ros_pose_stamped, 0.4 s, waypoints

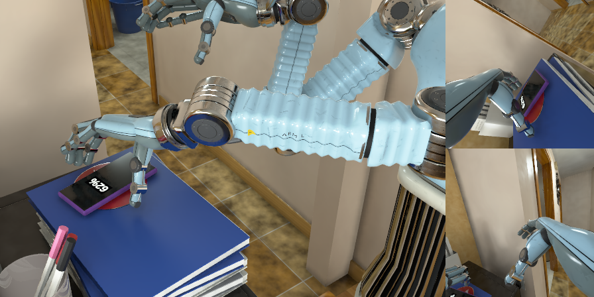R 467 -355 249, 78 10 -62, 31 -92 23, 108, tips 16 23 126, 25 155 127, 7 155 127, -11 156 122, -28 156 103. L 668 -219 117, 44 4 -90, -21 98 -6, 108, tips 16 -23 126, 25 -155 127, 6 -156 127, -11 -156 123, -28 -154 104. Camera 890 427 647, -45 -67 -59, -83 56 0
right_pose: {position: {x: 0.4670, y: -0.3550, z: 0.2490}, orientation: {x: 0.879, y: 0.193, z: 0.434, w: 0.038}}
right_gripper: {position: 0.1080}
right_thumb: {thumb_x: 0.0161, thumb_y: 0.0228, thumb_z: 0.1263}
right_index: {index_x: 0.0249, index_y: 0.1553, index_z: 0.1273}
right_middle: {middle_x: 0.0065, middle_y: 0.1551, middle_z: 0.1273}
right_ring: {ring_x: -0.0114, ring_y: 0.1558, ring_z: 0.1225}
right_little: {little_x: -0.0280, little_y: 0.1559, little_z: 0.1030}
left_pose: {position: {x: 0.6678, y: -0.2190, z: 0.1173}, orientation: {x: -0.109, y: 0.968, z: -0.004, w: 0.225}}
left_gripper: {position: 0.1080}
left_thumb: {thumb_x: 0.0162, thumb_y: -0.0231, thumb_z: 0.1264}
left_index: {index_x: 0.0247, index_y: -0.1553, index_z: 0.1271}
left_middle: {middle_x: 0.0062, middle_y: -0.1555, middle_z: 0.1269}
left_ring: {ring_x: -0.0110, ring_y: -0.1557, ring_z: 0.1226}
left_little: {little_x: -0.0275, little_y: -0.1543, little_z: 0.1043}

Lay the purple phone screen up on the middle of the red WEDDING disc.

right_pose: {position: {x: 0.4667, y: -0.3548, z: 0.2492}, orientation: {x: 0.879, y: 0.193, z: 0.435, w: 0.038}}
left_pose: {position: {x: 0.6465, y: -0.2208, z: 0.1637}, orientation: {x: -0.109, y: 0.968, z: -0.004, w: 0.225}}
left_thumb: {thumb_x: 0.0166, thumb_y: -0.0226, thumb_z: 0.1256}
left_index: {index_x: 0.0247, index_y: -0.1551, index_z: 0.1271}
left_middle: {middle_x: 0.0061, middle_y: -0.1566, middle_z: 0.1268}
left_ring: {ring_x: -0.0110, ring_y: -0.1559, ring_z: 0.1225}
left_little: {little_x: -0.0279, little_y: -0.1561, little_z: 0.1034}
